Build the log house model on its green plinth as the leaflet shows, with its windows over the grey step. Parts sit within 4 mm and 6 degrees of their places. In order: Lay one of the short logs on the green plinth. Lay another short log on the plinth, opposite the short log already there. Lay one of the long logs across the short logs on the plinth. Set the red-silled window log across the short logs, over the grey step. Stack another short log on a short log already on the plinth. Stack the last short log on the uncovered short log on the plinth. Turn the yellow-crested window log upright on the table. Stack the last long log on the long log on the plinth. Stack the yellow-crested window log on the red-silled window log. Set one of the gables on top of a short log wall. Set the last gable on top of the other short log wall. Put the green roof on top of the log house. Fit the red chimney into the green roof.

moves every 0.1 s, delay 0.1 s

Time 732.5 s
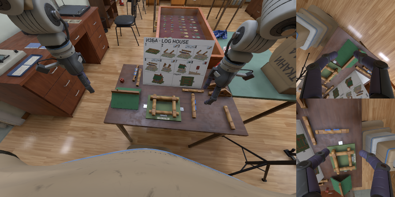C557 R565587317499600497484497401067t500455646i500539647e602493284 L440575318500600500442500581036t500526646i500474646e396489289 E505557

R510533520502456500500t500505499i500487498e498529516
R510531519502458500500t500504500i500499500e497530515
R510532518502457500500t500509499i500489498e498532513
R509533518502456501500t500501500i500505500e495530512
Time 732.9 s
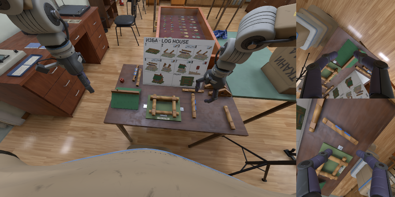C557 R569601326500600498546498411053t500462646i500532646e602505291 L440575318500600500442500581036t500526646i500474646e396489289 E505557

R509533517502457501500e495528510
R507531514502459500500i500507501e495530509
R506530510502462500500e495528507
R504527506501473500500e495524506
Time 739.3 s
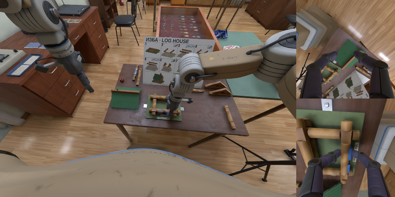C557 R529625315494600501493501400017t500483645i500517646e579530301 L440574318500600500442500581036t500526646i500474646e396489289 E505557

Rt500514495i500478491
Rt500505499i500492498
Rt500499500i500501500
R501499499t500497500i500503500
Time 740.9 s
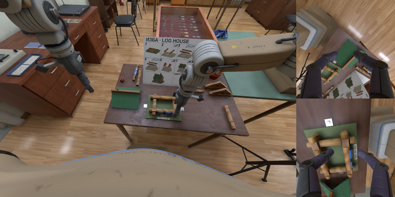C557 R539614314494600501471499404054t500464646i500535647e588524300 L440574318500600500442501581036t500526646i500474646e397489289 E505557

R564495497497529499500e551497479
R564499497497528498500e546496476
R563501496498527498500e539492474
R565501495498527498500e540496470
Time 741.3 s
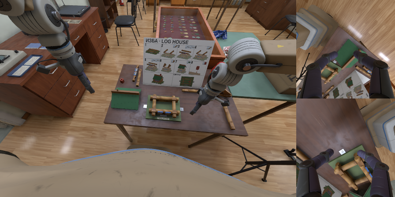C557 R567613314495600499433496426055t500464646i500536647e610522291 L440575318500600499442501581036t500526646i500474646e396489289 E505557

R563500495499526498500e536498469
R564503494499527498500
R563504495500528498500
R563507493500529497500
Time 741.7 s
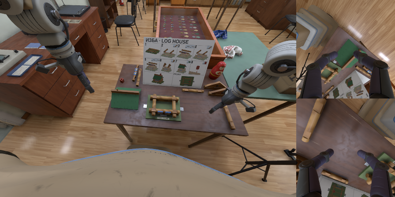C557 R595614313496600499409496459055t500464646i500536647e626522277 L440575318500600500442500581036t500526646i500474646e396489289 E505557

R558512493500530497500
R551517494500531497500
R534520496500522498500
R516519498500512498500
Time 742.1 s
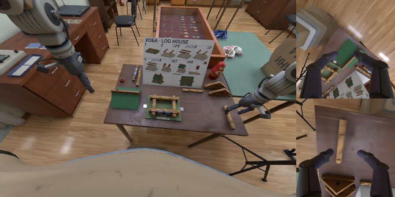C557 R618621311499600500400499502055t500464646i500536647e634526266 L440575318500600500442500581036t500526646i500474646e396489290 E505557

R504511499
hold
hold
hold
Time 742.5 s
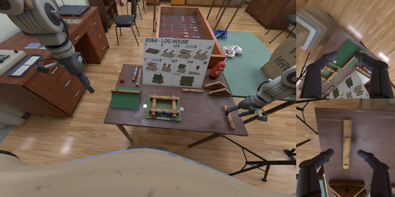C557 R621625310500600500400500508055t500464646i500536647e634529265 L440575318500600500442500581036t500526646i500474646e396489289 E505557

hold
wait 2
R498498500
hold
hold
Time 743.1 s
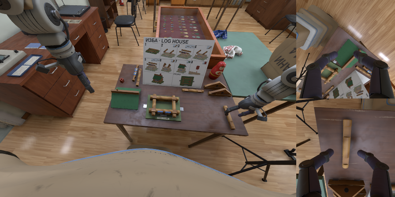C557 R620625311500600500400500508055t500464646i500536647e634529266 L440575318500600500442500581036t500526646i500474646e396489289 E505557

hold
R498505499t500505500i500495500
R498512500
R499514500t500505500i500495500
R499513500t500505500i500495500
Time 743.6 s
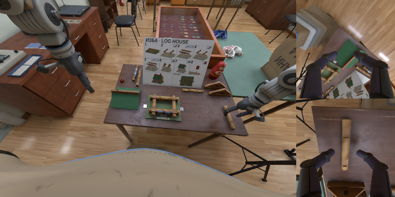C557 R620628311500600500400500508048t500467646i500533647e634531267 L440575318500600500442500581036t500526646i500474646e396489289 E505557

R499510499t500505500i500495500
R499507499t500505500i500495500
R499503499t500505500i500495500
Rt500505500i500495500
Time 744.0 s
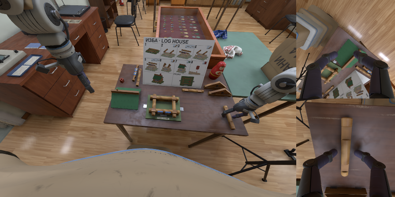C557 R620634311500600500400500508037t500473646i500527647e633533268 L440575318500600500442500581036t500526646i500474646e396489289 E505557

Rt500505500i500495500
Rt500505500i500495500
Rt500505500i500495500
Rt500505500i500495500
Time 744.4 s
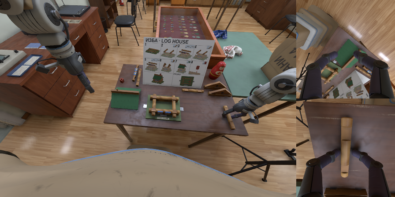C557 R620634311500600500400500508025t500480646i500521647e633533268 L440575318500600500442500581036t500526646i500474646e396489289 E505557

Rt500505500i500495500
Rt500501500i500499500
R499497499t500505498i500492497
R499491499t500509496i500484494
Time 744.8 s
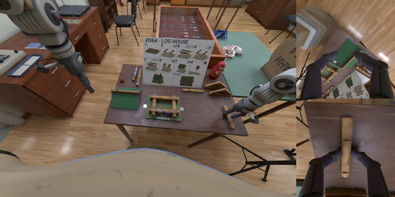C557 R620634311500600500400500508018t500483646i500519647e633533268 L440575318500600500442500581036t500526646i500474646e396489289 E505557

R497483500t500513494i500480491
R486474502500500501500i500481492
R473469505t500513495i500480492
R460472508499500501500
